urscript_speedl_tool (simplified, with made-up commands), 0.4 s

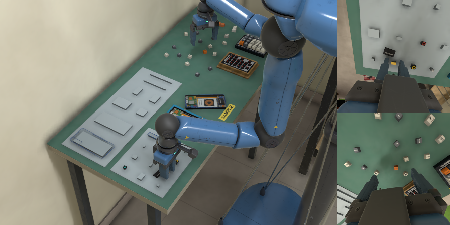R 150 1161 1609, 0 100 0, 92 0 39, 94. L -7 1211 931, 0 100 0, 54 0 84, 29. Base. Camera 2128, 0 71 71, 100 0 0

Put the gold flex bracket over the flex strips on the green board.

right: speedl(in_tool([0.000, 0.000, 0.000, 0.00, 0.00, 0.00]), a=5)
right: rq_move(0)
left: speedl(in_tool([0.000, 0.000, 0.003, 0.00, 0.00, 0.00]), a=5)
left: rq_move(229)
set_base([0.000, 0.000, 0.000])
